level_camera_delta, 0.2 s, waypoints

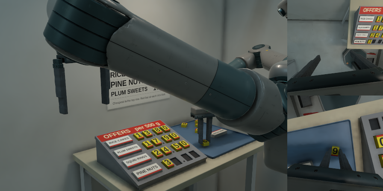R 279 477 1233, 0 100 0, -95 0 -32, 29. L -162 175 740, 0 100 0, 68 0 73, 128. Base. Camera 510, 0 20 98, 100 2 0

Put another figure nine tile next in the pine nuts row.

R494462491502522502494 L500500500500500500500
